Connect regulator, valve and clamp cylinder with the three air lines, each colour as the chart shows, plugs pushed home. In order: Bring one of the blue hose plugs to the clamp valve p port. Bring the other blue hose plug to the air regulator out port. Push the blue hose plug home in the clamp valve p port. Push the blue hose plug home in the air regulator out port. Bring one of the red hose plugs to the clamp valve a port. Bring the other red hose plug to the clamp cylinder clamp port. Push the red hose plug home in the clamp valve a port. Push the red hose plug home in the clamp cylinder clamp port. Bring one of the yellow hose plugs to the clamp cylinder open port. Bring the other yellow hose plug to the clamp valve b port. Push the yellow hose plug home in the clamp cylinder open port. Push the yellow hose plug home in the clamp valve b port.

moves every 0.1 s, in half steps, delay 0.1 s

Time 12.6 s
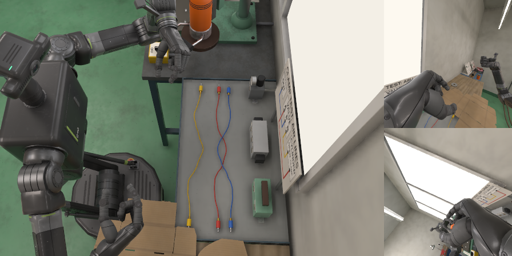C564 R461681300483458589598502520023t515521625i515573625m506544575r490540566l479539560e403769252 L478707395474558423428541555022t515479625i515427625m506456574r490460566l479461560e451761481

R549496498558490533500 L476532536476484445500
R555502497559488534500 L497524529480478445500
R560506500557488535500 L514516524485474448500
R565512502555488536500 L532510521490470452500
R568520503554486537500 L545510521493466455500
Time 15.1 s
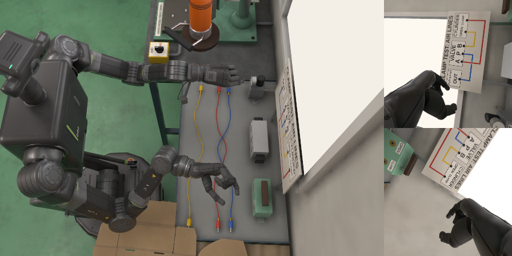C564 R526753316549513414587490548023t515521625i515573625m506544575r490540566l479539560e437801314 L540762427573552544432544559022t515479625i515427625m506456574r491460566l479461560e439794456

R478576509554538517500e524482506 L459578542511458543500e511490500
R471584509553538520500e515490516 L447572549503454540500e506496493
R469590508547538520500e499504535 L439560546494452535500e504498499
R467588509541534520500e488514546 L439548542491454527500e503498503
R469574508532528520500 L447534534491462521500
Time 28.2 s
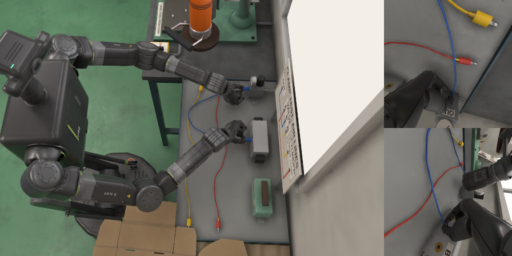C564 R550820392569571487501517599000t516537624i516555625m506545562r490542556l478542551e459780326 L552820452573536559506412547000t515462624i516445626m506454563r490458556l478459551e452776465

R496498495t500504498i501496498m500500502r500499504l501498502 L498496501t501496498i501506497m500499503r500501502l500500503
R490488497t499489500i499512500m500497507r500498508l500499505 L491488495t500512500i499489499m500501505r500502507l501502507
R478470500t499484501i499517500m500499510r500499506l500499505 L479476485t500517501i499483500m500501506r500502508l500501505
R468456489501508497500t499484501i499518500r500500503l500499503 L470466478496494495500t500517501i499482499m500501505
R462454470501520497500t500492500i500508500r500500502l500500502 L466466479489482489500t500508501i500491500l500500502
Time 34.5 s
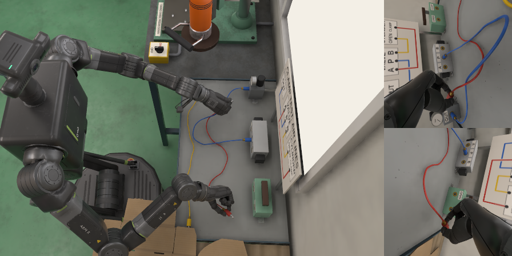C564 R529812319545566440567519572004t515532624i517558625m506544565r490541557l478541552e433791284 L535812426554570546439495579003t514465625i516440626m507455564r490458557l478459552e434793468

R512504513493448509500 L509504442501552504500
R513504512493448509500 L512506444501552504500
R517506510493450509500 L516506448501552502500
R522508511493452509500 L519510451501550502500
R529516508494458507500 L527516465501544502500
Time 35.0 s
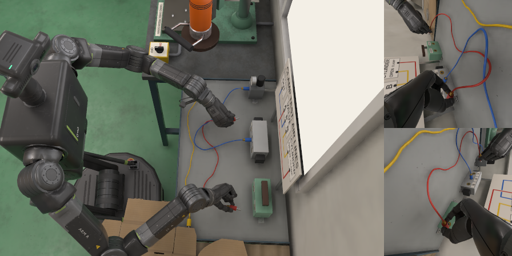C564 R534814323562567460527529592004t515533624i516558626m507545563r490542556l478542551e437782278 L538814410568571519481492598003t514465625i515440626m507455563r489458556l478459551e441786470

R535522506496462506500 L536522477501538502500
R535522501496470506500 L537522490501528502500
R530516499497480503500t501510496i501489496r500501499 L528518495500520500500t502485495i503515495l500500499
R515510500t501506498i500493498 L514510498500512500500t501486496i502513496
R503502501500496500500t501504499i500495499m500500501r500500501l501500501 Lt501490497i501509497
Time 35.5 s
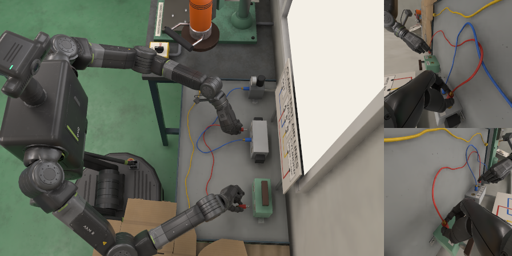C564 R543819324568569477498534594004t516532624i516558625m507545563r490542556l478542551e444778281 L547819404569572499511491599003t514465625i516440626m507455563r489458556l478458551e450780463

Rl501499501 Lm500501501r500500501l501500501
Ri501495498m500500502l501499502 Lm500501502r500500502l501500502
Rr500500501
hold
hold
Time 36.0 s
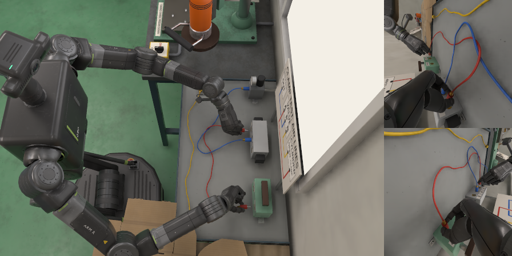C564 R544820324568569478496534594005t516532624i516559625m507545565r490542558l479541553e444778281 L547820403569572498513491599002t514465625i515439626m507456565r490457558l478459552e451779462

L499498503
hold
L499498503
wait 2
R499496503500506500500t500507498i501493498m500499501r500500501 L501496502500490506500t501489497i502512497m500500501r500501501l500501501
R501494504500512500500t500511497i501489497m500499500r500500499 L502494506500484511500t502484495i503516495r500501500l500501500
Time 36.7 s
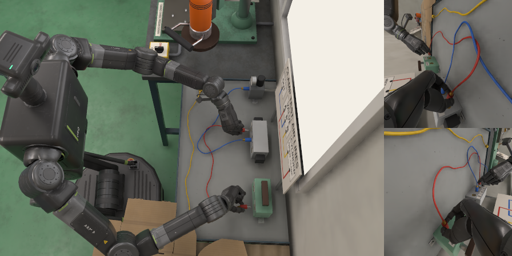C564 R544820324568569478496534594005t516532624i516559625m507545565r490542558l479541553e444778281 L548820404569572498513491599002t514465625i515439626m507456565r490457558l478459552e451779462

R504496505t500512496m500500499l500500499 L503494503499486509500i503517495m500499499r500500499l500500499
R505496502498504501500i502488496m500501498r500501498l500501498 L505496502m500499498r500499498
R507498501t501512497m500501498r500501498 L506498500
R509496501 L509498501
R509496501 L509498501
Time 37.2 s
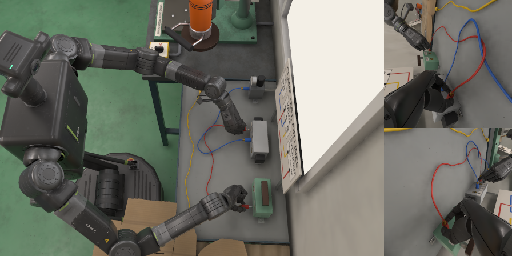C564 R545820325567570473502534594004t515533624i516558626m507545564r490543557l478542551e446778283 L549820404565576503505492600002t514465625i516440627m507455564r490457557l478459552e452778460

R510496498 L509496501
R511496500 L512496502
R513496499 L512496502
R514494498t501513496i502487496 L517496504t502482494i502517494m500500499r500499499l500499499
R516496498t501516494i503484494 L519496505t502479492i503520492
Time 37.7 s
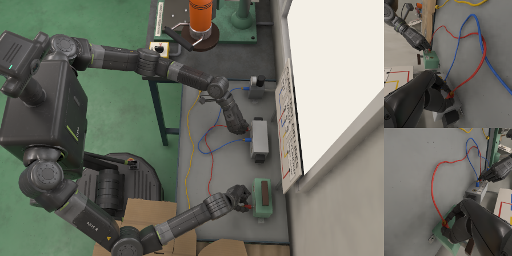C564 R548820324566570474501534594004t516533624i516558626m507545563r490543556l478542551e448777285 L552820404565576503505492600003t515465625i516440627m507455564r490457557l478459552e454776458

R516496496t500519493i503482492 Lt502477491i503522491
Rt500520493i504478491 Lt502475490i503525489
Rt500522491i504476489 Lt502473489i504528488
Rt500525490i505474488 Lt502470487i504530486
R506496498
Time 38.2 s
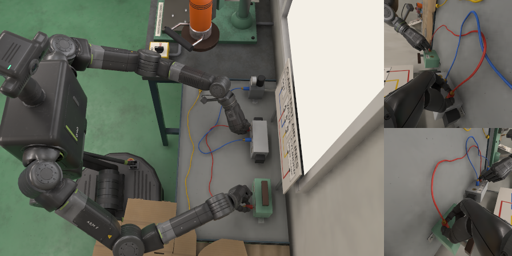C564 R549819324566570474501534594003t517534624i516558626m507545563r490543556l478542551e449776286 L553820404565576503505492600001t516464625i517440626m507455563r490457556l478458551e455775456

R502496499t500512496i502486495 L504498505501500497500t501485495i502516495
R497498499t500499500i499500500 L500498504500502496500t501500500i501500500
R487500499500498496500t500499500i499501500 L488500503500504494500t500501500i501499500
R471500499t500498500i499501500 L472502500498504490500t500502500i501499500
R468500500i500501500 L465502499501504491500t500502500i501499500
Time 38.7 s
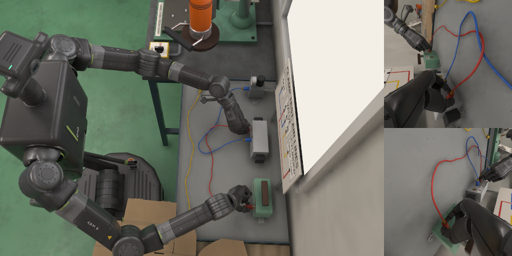C564 R549820324567569474501534594006t517532624i516560626m507545563r490543556l478542551e448777285 L553820404567575502507491599004t515465625i517437627m507455563r490457556l478458551e454776457

Rt501497500i500502499 L474498500500504494500t501502500i501498500
R492498501t500498500i499504499m500500501r500500501l500500501 L489496500499502498500t500506499i499496499m500501504r500502503l501502502
R498498501500498500500t499499500m500498504r500498503l501498503 Lt500505499i498498499m500501506r500501503l500501502
Rm500499503r500497504l500499503 Li498499499m500500506r500502506l500501504
R498498501t499499500m500499507r500497504l500498505 Lt500501500m499500506r500501504l501501503
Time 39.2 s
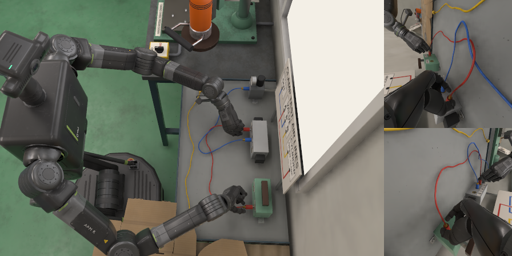C564 R545820324568569475501534594010t517530624i515564625m507544565r490542558l478541552e445778282 L548820404570572500509491599011t515471624i517434626m507456566r490458558l478459552e450780462

Rm500500505r500499506 L498496501m499501505l502502504
Rl500500503 Lt500499500i499501500r500500502l501501503
Rt499500500m499500502l501500502 Lm500500502r500500502l500501503
Rm499500502r500500502 L496494501r500500502
Rm500500502r500500501 Lr500500502l500500502
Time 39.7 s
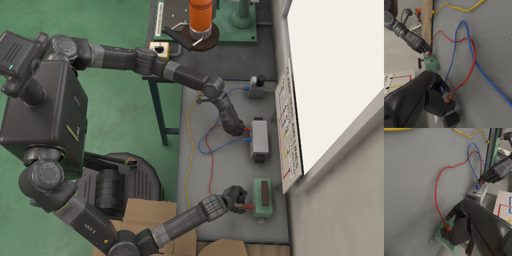C564 R545820324568569475500534594010t516529624i515565625m507543571r490540565l478540558e445778282 L549820404569572500509491599011t515471624i515435626m506457573r490459564l479461558e450780461

Rm500500502l500500501 Lm500500501
R496496501 Lr500501501
hold
Rt500501500i500498500 Lt500498500i500504500
Rt500503500i501496500 L498500501t500495500i501506500
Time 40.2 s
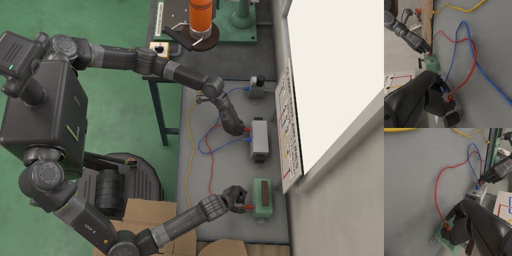C564 R545820324568569475500534594010t515529624i515565625m506543574r490540566l478539559e444778282 L548819404569572500509491599009t515471624i515436626m506457574r490460566l478461560e450780462

R499496503 Li501506500
Rt500503500i500496500 L498500501t500496500i501506500
Rt500503500i500496500 Lt499496500i500506500
Ri500496500 Lt499496500i500506500
Rt500503500i501496500 L498498501t500496500i500502499
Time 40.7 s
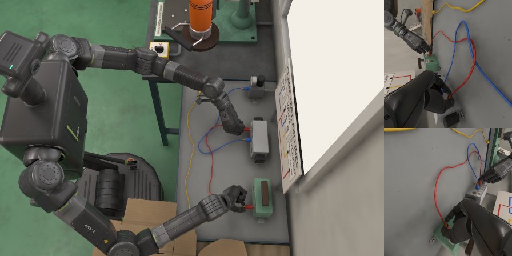C564 R545820324568569475500534594003t515533624i516559625m506543574r490540566l478539559e445778282 L548820404569572500509491599000t515465624i516443626m506457574r490460566l478461560e450780462

R503496501i501496500 L503496501t501496499i501507498
R506496500t499503500i500496500 L507496501t502488496i503515494m500500497r500499498l501499498
R511496500t499503501i499500500 L512494502t502479492i504520491r500500497
R514494498t500502499i500495498 L517494504t502475490i504524489m500500497r500500497l501500497
R521494498t500506498i501491497m500500498r500501498l501500499 L524494506m500500497r500500497l500500498
